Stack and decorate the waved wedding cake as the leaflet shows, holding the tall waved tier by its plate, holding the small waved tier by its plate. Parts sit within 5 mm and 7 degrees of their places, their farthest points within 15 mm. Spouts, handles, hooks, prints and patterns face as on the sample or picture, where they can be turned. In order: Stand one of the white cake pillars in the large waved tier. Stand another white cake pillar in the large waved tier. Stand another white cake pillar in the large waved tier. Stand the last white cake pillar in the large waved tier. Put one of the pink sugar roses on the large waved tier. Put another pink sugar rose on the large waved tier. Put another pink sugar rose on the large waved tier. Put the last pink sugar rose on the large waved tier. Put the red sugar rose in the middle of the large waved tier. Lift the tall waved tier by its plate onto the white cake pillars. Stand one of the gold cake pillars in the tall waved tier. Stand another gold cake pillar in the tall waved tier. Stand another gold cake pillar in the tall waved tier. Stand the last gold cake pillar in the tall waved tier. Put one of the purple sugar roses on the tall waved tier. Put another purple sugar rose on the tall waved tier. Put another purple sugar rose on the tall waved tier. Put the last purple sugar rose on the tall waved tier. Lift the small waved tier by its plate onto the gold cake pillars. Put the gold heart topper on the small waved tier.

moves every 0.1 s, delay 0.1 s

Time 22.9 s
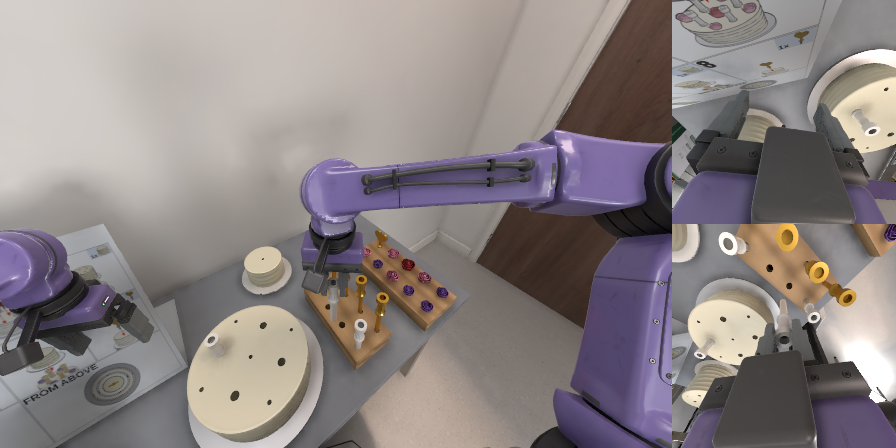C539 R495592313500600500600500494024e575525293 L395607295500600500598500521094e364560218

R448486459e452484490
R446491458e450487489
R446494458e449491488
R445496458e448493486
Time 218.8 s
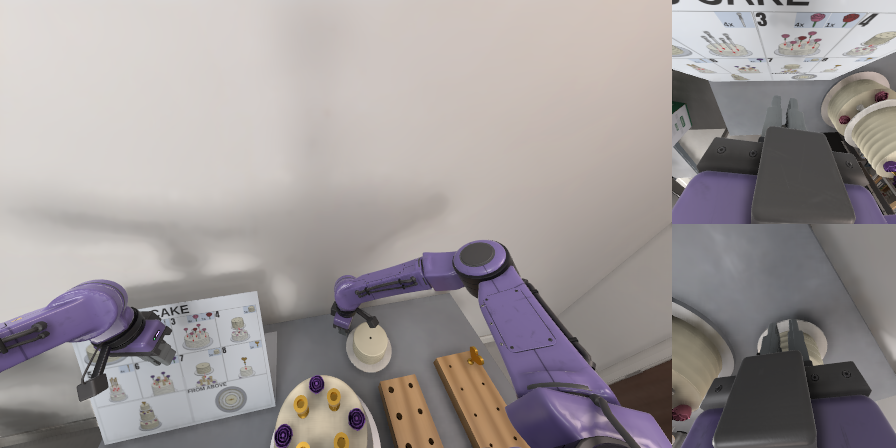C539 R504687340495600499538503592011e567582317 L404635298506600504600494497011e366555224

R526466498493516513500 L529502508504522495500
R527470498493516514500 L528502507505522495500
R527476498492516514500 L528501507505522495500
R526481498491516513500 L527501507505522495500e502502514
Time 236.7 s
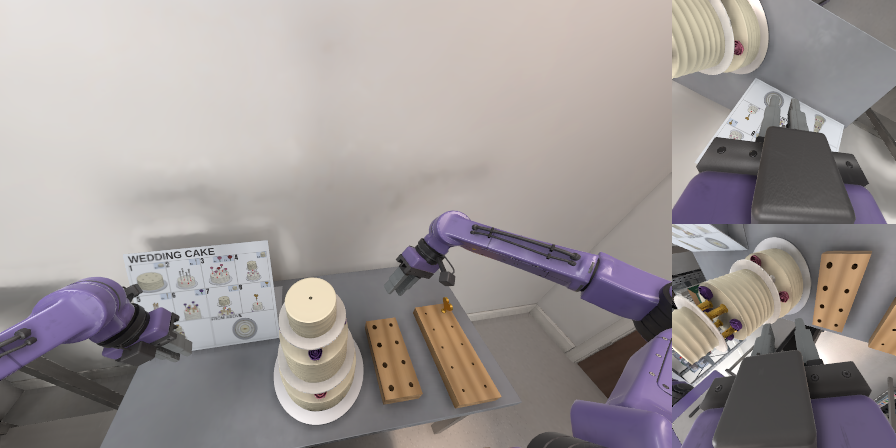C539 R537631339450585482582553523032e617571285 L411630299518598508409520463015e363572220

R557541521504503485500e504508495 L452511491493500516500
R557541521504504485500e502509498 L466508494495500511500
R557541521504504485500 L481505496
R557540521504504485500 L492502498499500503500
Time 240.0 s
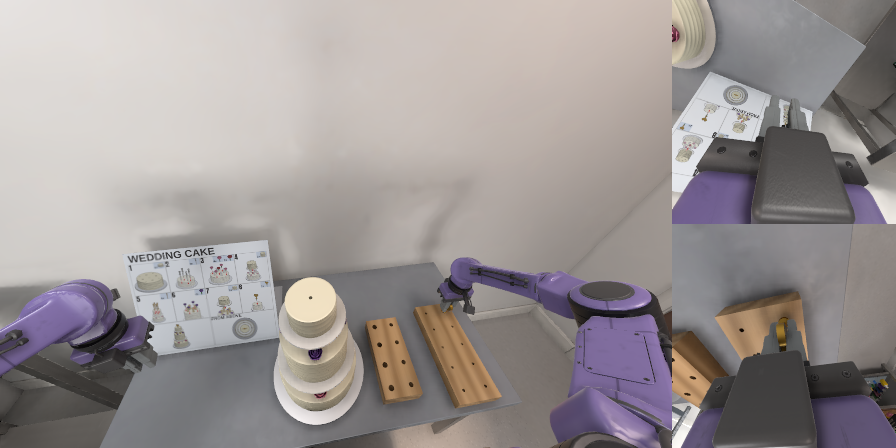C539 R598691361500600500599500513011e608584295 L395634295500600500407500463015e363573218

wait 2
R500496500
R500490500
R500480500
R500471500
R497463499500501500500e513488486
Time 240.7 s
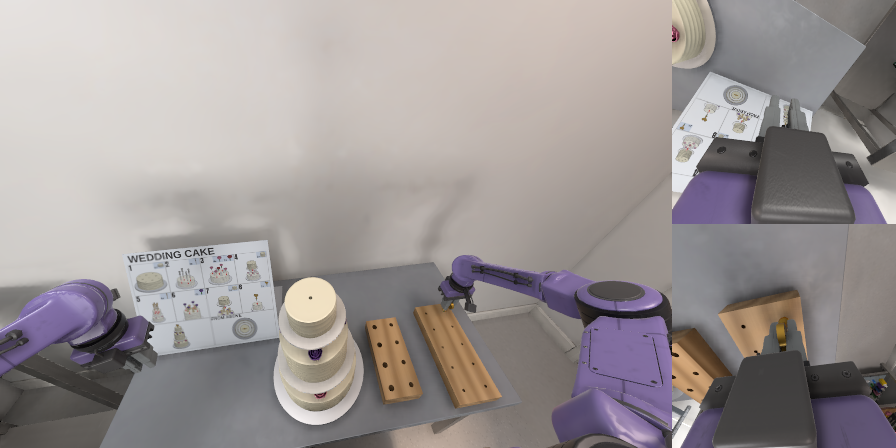C539 R598688361500600500599500513011e609582294 L395634295500600500407500463015e363573218

R493457498500502500500e514487484
R483454494500506500500e515487483
R469454489500512500500e512487483
R458455484499516500500
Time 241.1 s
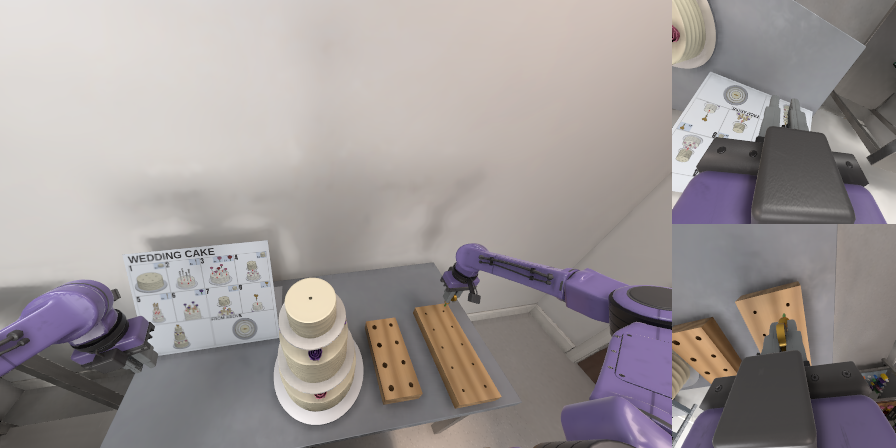C539 R595673360500600501600500509011e614578289 L395634295500600500407500463015e363573218

R451455482499519500500
R449455481499519500500
R449456481499520500500
R449456480499520500500
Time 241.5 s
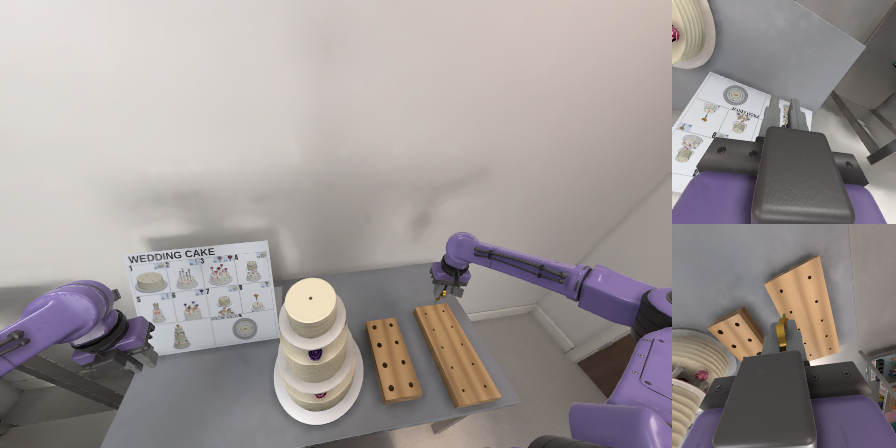C539 R579658354501600501599500487011e617574285 L395634295500600500407500463015e363573218

R449456480499520500500 L500500500
R449455480500519500500
R449456481500519500500
R449456481500520501500e488481512
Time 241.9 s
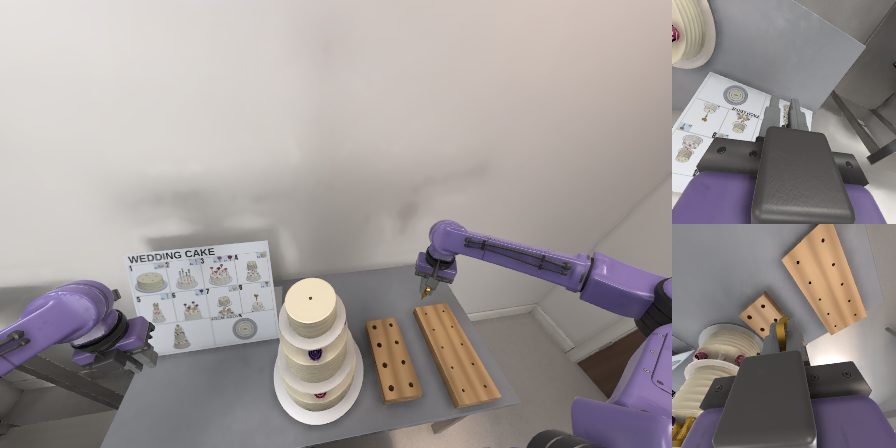C539 R562642347501600501594499465011e616569286 L395634295500600500407500463015e363573218

R449456481499520501500e485478514
R449456480499520501500e482476515
R449455481499519500500e479471516
R449455480500519500500
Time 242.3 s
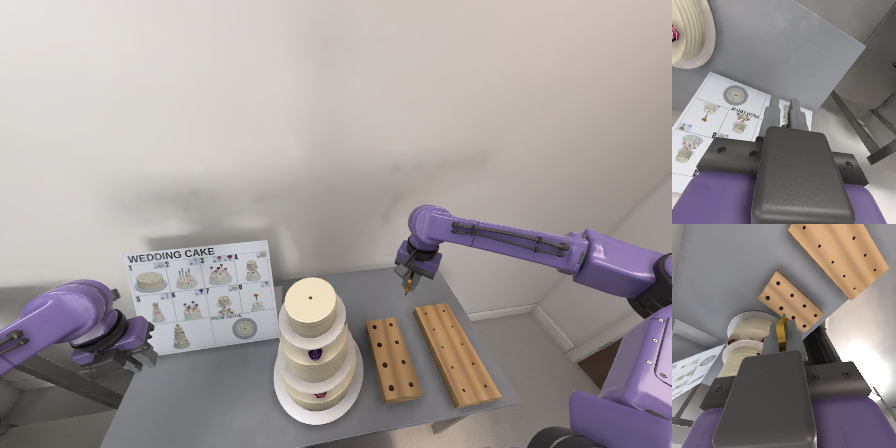C539 R545627341500600500583500444011e612562290 L394634295500600500407500463015e363573218

R449455481500519500500
R449456481500520500500
R450456481499520501500e466463510
R450456481500520501500e464463507
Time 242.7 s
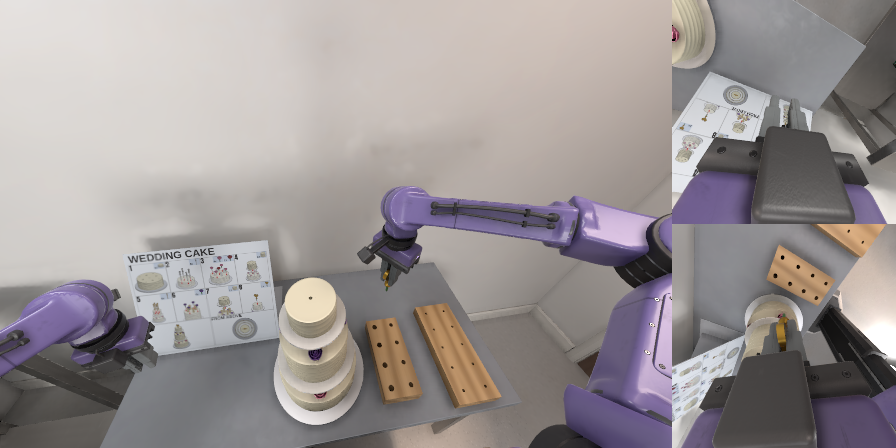C539 R527612334501600500568499427011e602550295 L395634295500600500407500463015e363573218

R450455481500519501500e460458501
R449456481500519500500e453448491
R449456481500519500500e447442480
R448460480500520500500e444445474
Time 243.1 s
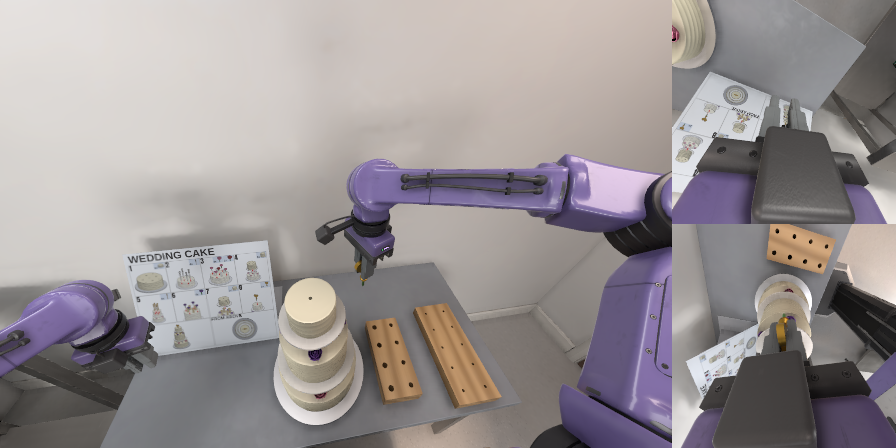C539 R510597328501600500550499413011e588535296 L394634295500600500407500463015e363573218

R446466479500521501500e441452470
R446476479500521501500e441462471
R448485481500521501500e442471471
R457495485500517501500e452481478
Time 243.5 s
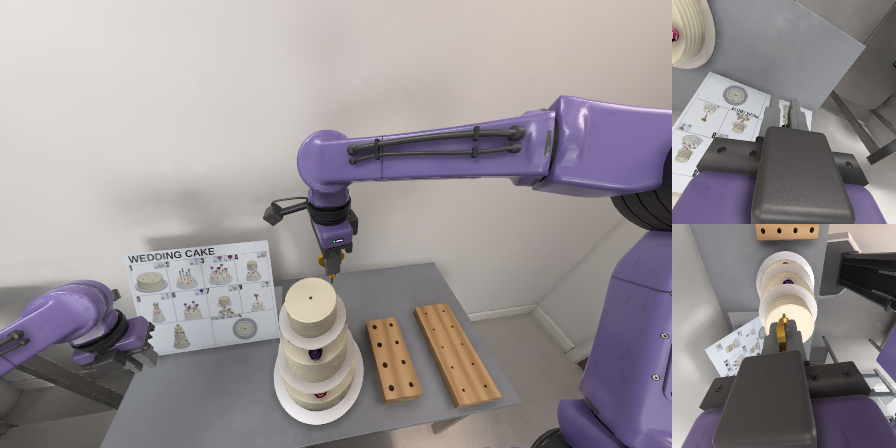C539 R494587322501600500530499405011e569518287 L395634295500600500407500463015e363573218

R471504490500511501500
R486508495
R496506498500502500500
R501503500
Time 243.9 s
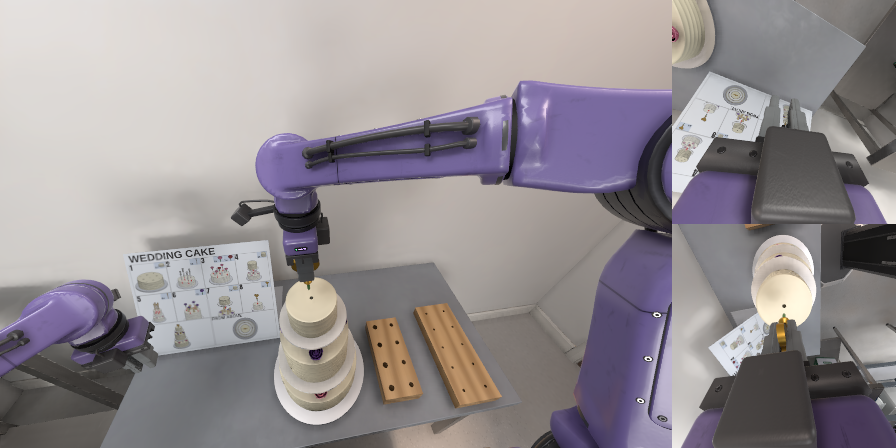C539 R482587317501600500515500401011e556513281 L395634295500600500407500463015e363573218

hold
R500500500
hold
hold
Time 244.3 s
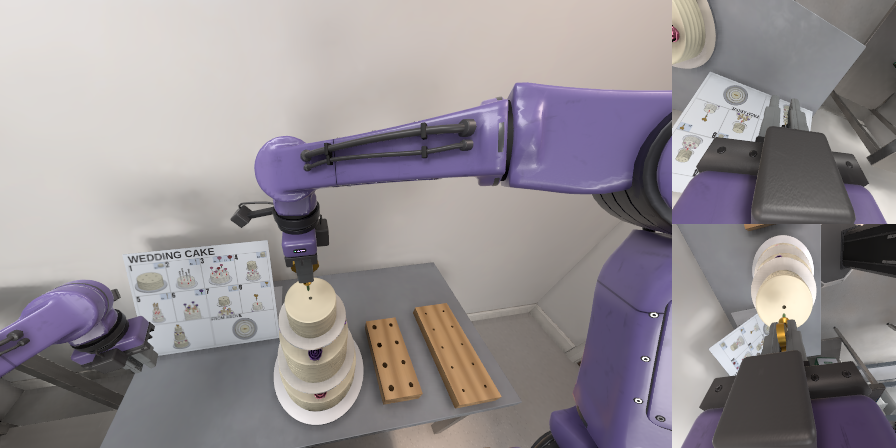C539 R482587317501600500514500401011e555513281 L395634295500600500407500463015e363573218

R501504500
R502508499501500501500
R502511499
R502512499
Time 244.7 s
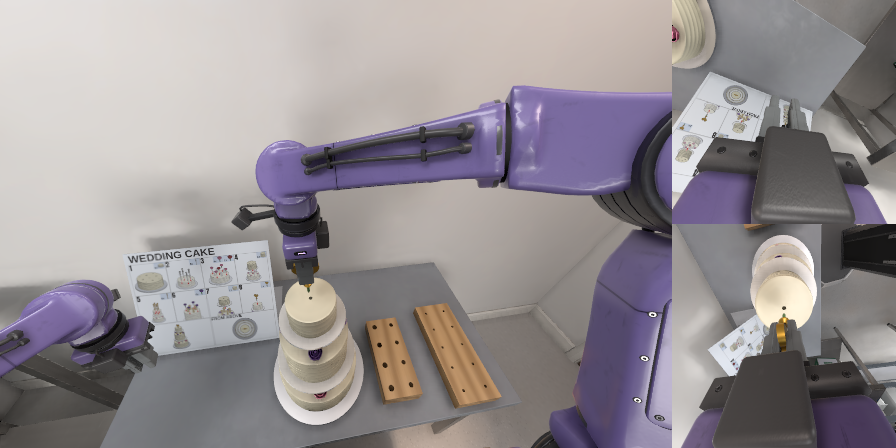C539 R482589317500600500514500401011e555513281 L395634295500600500407500463015e363573218

R501514499500499500500
R501516500e496500500
R501517500e494499498
R500517500e493499497
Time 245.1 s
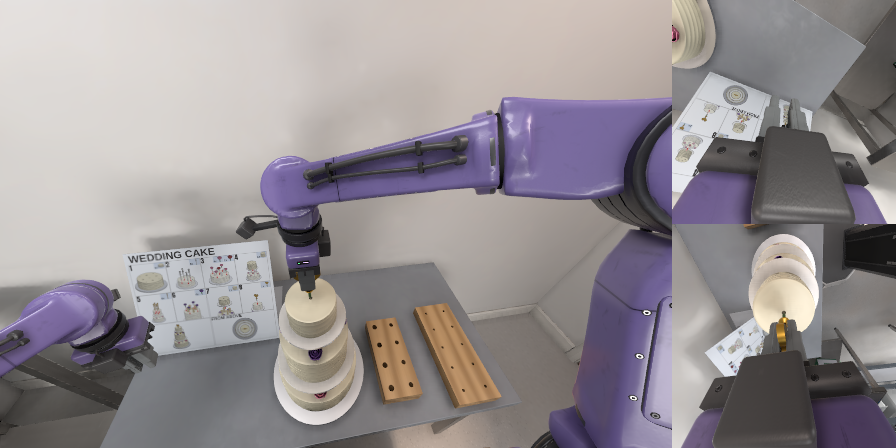C539 R483594317500600500515500401011e555513281 L395634295500600500407500463015e363573218

R500516499e494500499
R500516500
R500515500
R500513500
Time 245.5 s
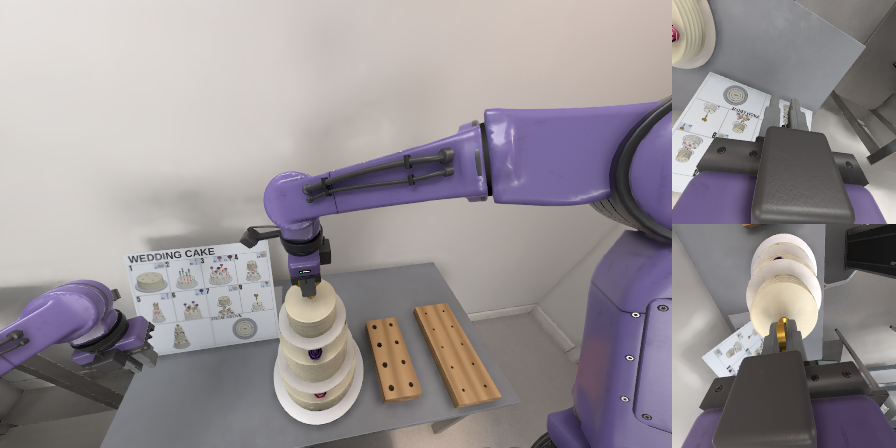C539 R483599317500600501515501401011e552513281 L395634295500600500407500463015e363573218

hold
hold
R500502500
hold
hold
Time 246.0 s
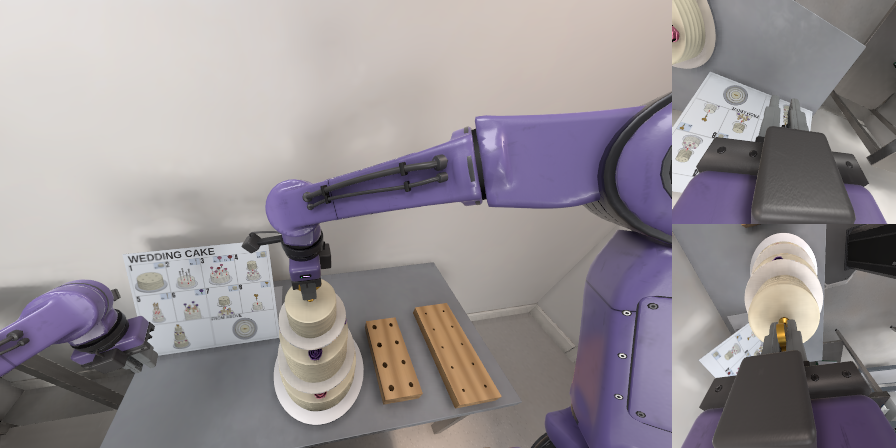C539 R483601317500600500515500401011e552513282 L395634295500600500407500463015e363573218

R500501500500500500517 L500500500500500500540
R500500500 L500500500500500500540
L500500500500500500540
R500497500 L500500500500500500525
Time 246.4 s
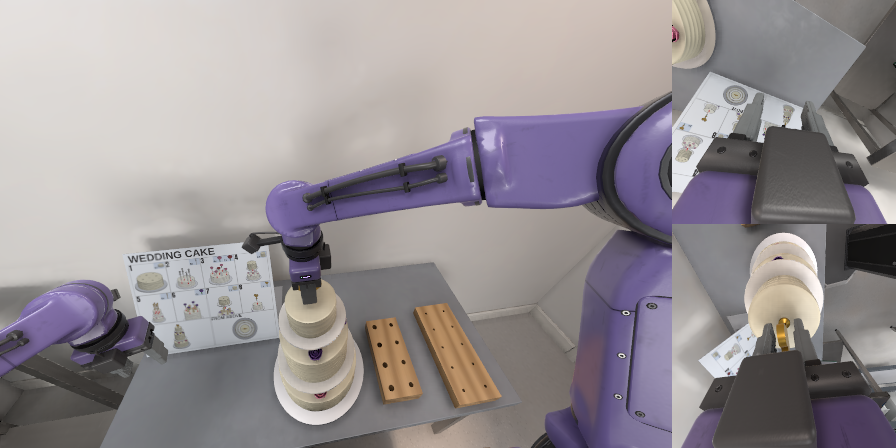C539 R483601317500600500515500401028e552513282 L395634295500600500407500463055e363573218

R500492500
R500484500
R500468500
R504457500e512494489
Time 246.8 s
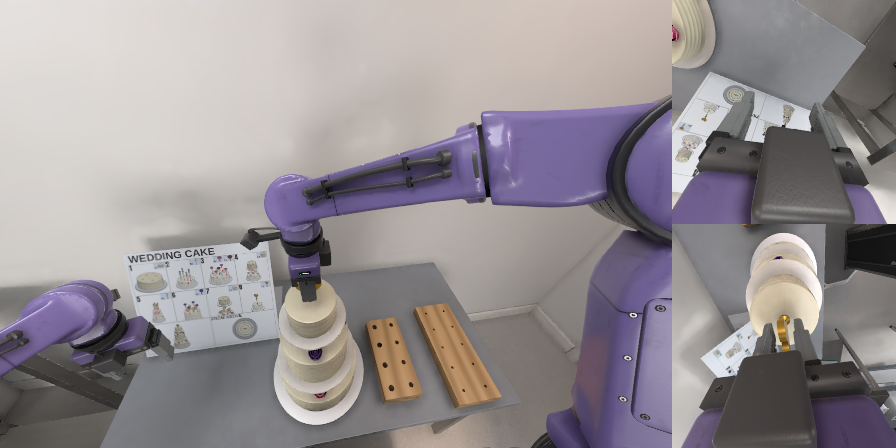C539 R483598317500600501515501401028e552513281 L394634295500600500407500463080e363573218

R521461504e525494490
R540475508500500500540e537497492
R557494512500500500540e546501493
R565506514499500500540e550505494
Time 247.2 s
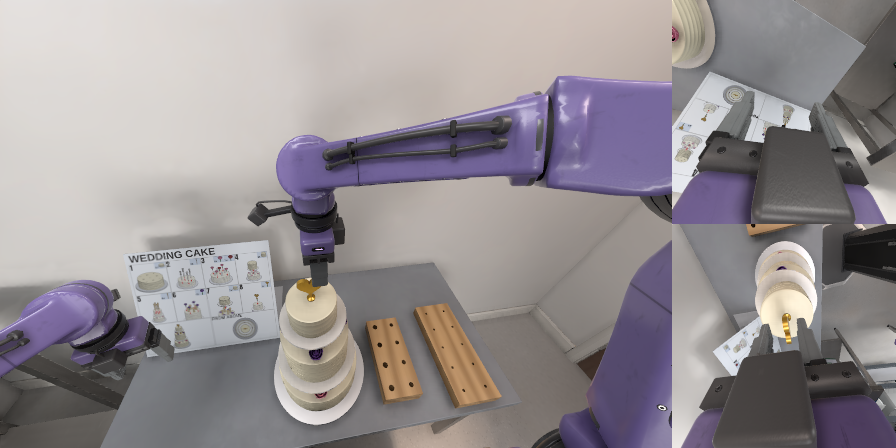C539 R491586319500600501515501401052e560511278 L395634295500600500407500463080e363573218

R568513515499500500513e551509495
R568514515e550511494
R564514514500500499500e547513493
R559513512e542514492
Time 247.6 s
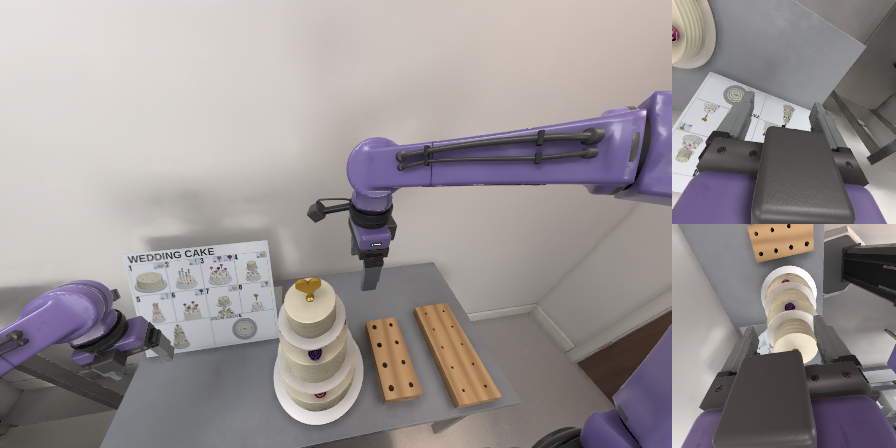C539 R510589323499600500515500401080e576513275 L394634295500600500407500463080e363573218

R546511509e532513494
R533508506
R518505504
hold
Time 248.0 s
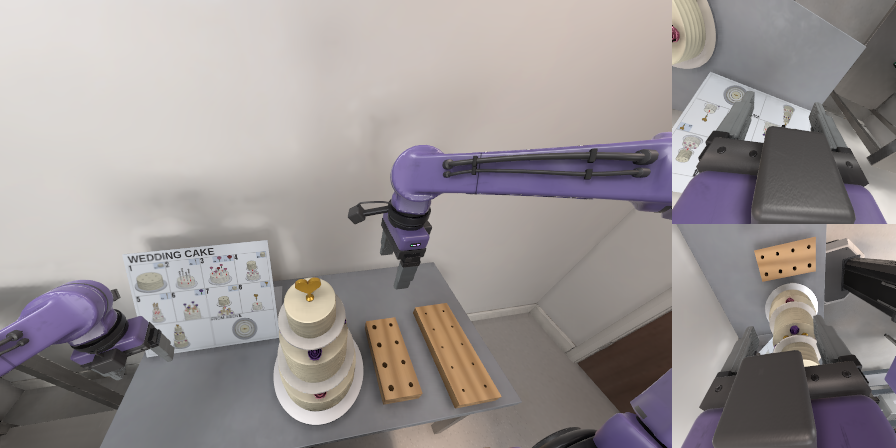C539 R528593327499600500515500401080e589518273 L394634295500600500407500463080e362573218

hold
hold
hold
hold
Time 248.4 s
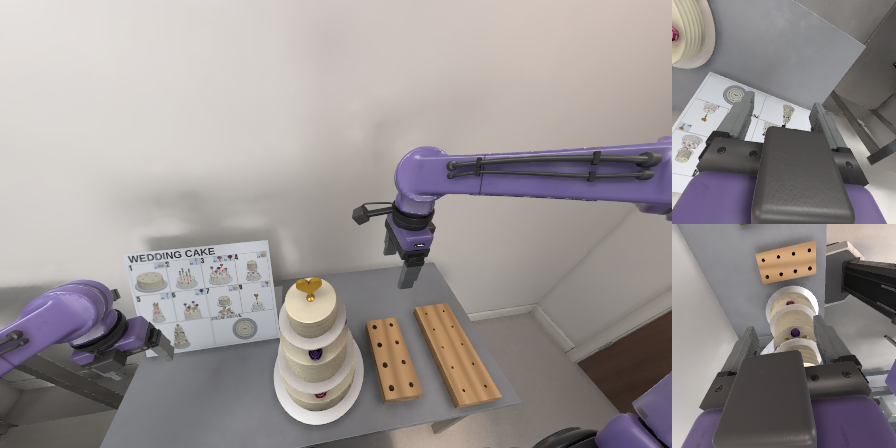C539 R529593327500600500515500401080e590518273 L395634295500600500407500463080e363573218

hold
hold
hold
hold
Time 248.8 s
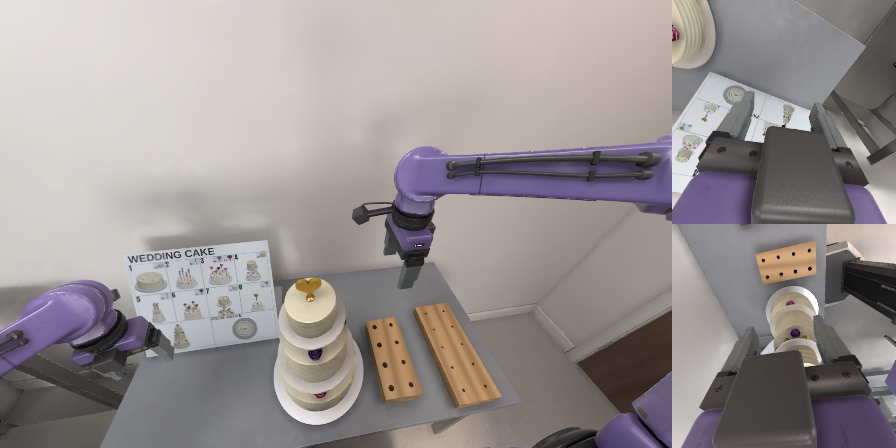C539 R529593327500600500515500401080e590518273 L394634295500600500407500463080e363573218

hold
hold
hold
hold
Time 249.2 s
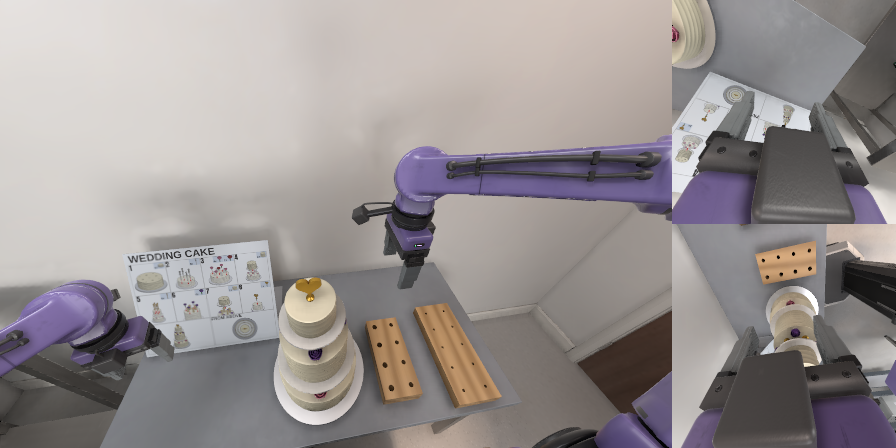C539 R529594327500600500515500401080e590518273 L394634295500600500407500463080e363573218

done
